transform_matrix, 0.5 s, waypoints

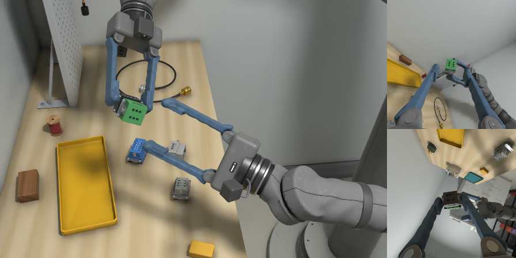R 706 -46 241, 36 83 -42, -84 8 -54, 49. L 671 29 232, 65 -73 20, -55 -27 79, 66. Camera 823 537 731, -28 -67 -69, -93 38 1
right matrix: 0.418 -0.836 0.356 0.706 -0.545 0.083 0.834 -0.046 -0.727 -0.543 -0.421 0.241; gripper: 0.049
left matrix: 0.529 -0.545 0.650 0.671 0.624 -0.270 -0.733 0.029 0.576 0.794 0.198 0.232; gripper: 0.066

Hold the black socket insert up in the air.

right matrix: 0.419 -0.835 0.356 0.706 -0.545 0.082 0.834 -0.046 -0.726 -0.544 -0.421 0.241; gripper: 0.039
left matrix: 0.529 -0.536 0.658 0.697 0.641 -0.256 -0.723 0.000 0.556 0.804 0.209 0.237; gripper: 0.056
